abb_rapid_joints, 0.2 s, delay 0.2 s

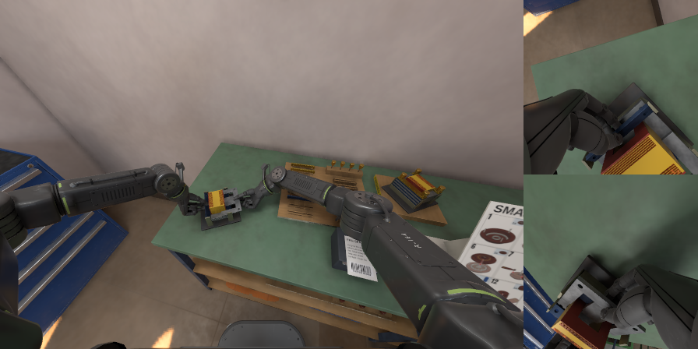R joints 63 10 -89 50 129 -54 90, 539 103 904, -22 97 0, 2 0 -100, 1, tips 11 33 104, 19 46 105, 4 46 105, -9 36 47, -18 35 43. L joints 81 56 -106 100 86 -56 147, 507 214 913, 21 -74 -64, 14 -63 76, 1, tips 13 -31 104, 20 -45 105, 5 -45 105, -9 -36 47, -18 -35 43. Torso joints 792. Base. Head 0 46. Camera 136 2 1463, 69 0 -72, 0 -100 0
T_ROB_R: MoveAbsJ [62.7,10.2,-88.7,49.8,129.1,-54.1,89.9], vmax, fine, tool0;
T_ROB_R: g_MoveTo 0.5;
T_ROB_R: Set_thumb [10.7,32.6,104.2];
T_ROB_R: Set_index [19.2,45.7,105.5];
T_ROB_R: Set_middle [4.3,45.8,105.2];
T_ROB_R: Set_ring [-8.6,35.8,46.6];
T_ROB_R: Set_little [-18.5,35.2,43.0];
T_ROB_L: MoveAbsJ [81.1,56.4,-105.6,99.7,86.4,-56.3,147.0], vmax, fine, tool0;
T_ROB_L: g_MoveTo 0.8;
T_ROB_L: Set_thumb [12.7,-31.5,104.4];
T_ROB_L: Set_index [20.0,-45.1,104.9];
T_ROB_L: Set_middle [4.9,-44.6,104.8];
T_ROB_L: Set_ring [-8.8,-35.7,46.8];
T_ROB_L: Set_little [-18.2,-34.8,42.5];
Set_torso [792.0];
Set_base [0.0,0.0,0.0];
Set_head [0.0,45.8];

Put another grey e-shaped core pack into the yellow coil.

T_ROB_R: MoveAbsJ [62.5,9.0,-88.7,49.4,128.7,-53.4,90.4], vmax, fine, tool0;
T_ROB_R: g_MoveTo 0.0;
T_ROB_R: Set_thumb [12.5,49.6,97.1];
T_ROB_R: Set_index [17.9,37.7,101.7];
T_ROB_R: Set_middle [4.2,36.6,100.8];
T_ROB_R: Set_ring [-8.9,35.1,47.2];
T_ROB_R: Set_little [-18.1,35.3,43.1];
T_ROB_L: MoveAbsJ [81.1,56.5,-105.6,99.8,86.4,-56.3,147.1], vmax, fine, tool0;
T_ROB_L: g_MoveTo 0.0;
T_ROB_L: Set_thumb [14.2,-45.0,100.0];
T_ROB_L: Set_index [18.3,-37.7,102.0];
T_ROB_L: Set_middle [4.4,-36.3,100.3];
T_ROB_L: Set_ring [-8.9,-35.8,46.5];
T_ROB_L: Set_little [-17.9,-34.8,42.5];
Set_base [-0.1,-0.1,0.0];
Set_head [0.1,45.8];
